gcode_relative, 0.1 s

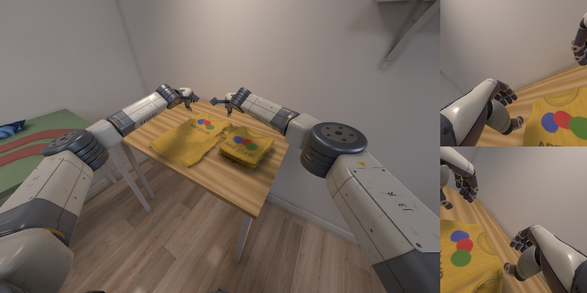R 828 85 111, 42 16 -89, 87 22 45, 37, tips 15 21 124, 21 72 126, 4 73 125, -12 73 122, -28 76 109. L 835 279 123, 51 -3 -86, -86 -1 -51, 38, tips 15 -20 124, 21 -73 125, 4 -73 125, -13 -74 122, -28 -76 109. Base. Head 9 40. Camera 134 13 454, 76 12 -64, 16 -99 0

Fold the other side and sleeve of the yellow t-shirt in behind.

T1 G91 G1 X-0.9 Y0.1 Z1.8 A-0.4 B-0.3 C0.6 S37.1
T2 G91 G1 X-13.5 Y3.6 Z1.6 A-0.6 B1.7 C-0.1 S37.5
